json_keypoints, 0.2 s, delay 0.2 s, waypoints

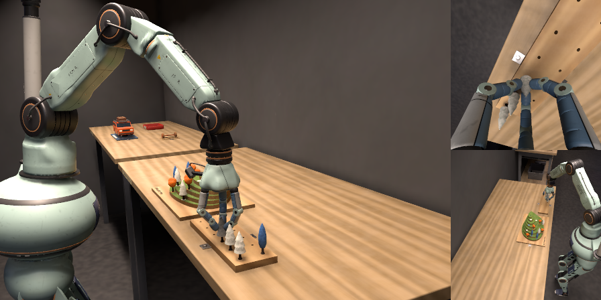R 332 -449 49, 0 0 -100, 100 2 0, 14, tips 0 -15 145, 13 8 145, -12 7 145. Base. Camera 0 -1280 397, 38 91 -19, 92 -39 -4
{"arm": {"points": [332.4, -449.4, 168.8, 314.8, -449.5, 48.9, 348.9, -448.7, 48.7], "thumb": [0.0, -15.5, 145.2], "index": [13.3, 7.8, 144.7], "middle": [-12.4, 7.3, 144.8]}, "base": [0.0, 0.0, 0.000]}

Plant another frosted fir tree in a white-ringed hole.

{"arm": {"points": [332.4, -449.4, 172.8, 321.6, -449.4, 52.9, 342.1, -448.9, 52.8], "thumb": [0.0, -6.8, 141.5], "index": [2.3, 1.8, 139.7], "middle": [-2.5, 1.9, 139.4]}, "base": [0.3, 0.2, 0.000]}
